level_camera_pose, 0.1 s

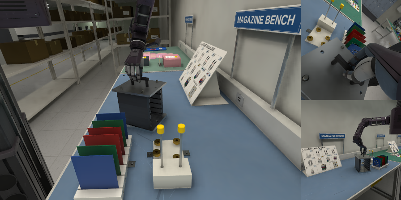R -58 216 662, 3 100 1, -31 2 -95, 4, tips 13 29 104, 17 47 106, 4 45 105, -11 44 102, -23 42 92. Base. Camera 415, -2 43 90, 100 6 0
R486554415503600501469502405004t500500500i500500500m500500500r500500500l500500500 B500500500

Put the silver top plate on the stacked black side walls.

R485555415503600501469502405000t498514495i500489496m500498499r500498499l499500500
